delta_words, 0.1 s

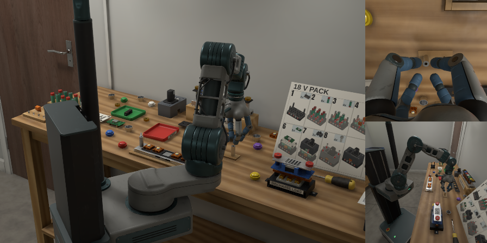R 193 791 1662, 0 100 0, -19 0 98, 32, tips 0 -26 157, 25 0 158, 0 25 157, -25 0 158. Base. Camera 875, 0 40 92, 100 0 0

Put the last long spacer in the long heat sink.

R left 1 down 15 near 2 close 4t500503499i494500498m500495498r506500498 B500500500
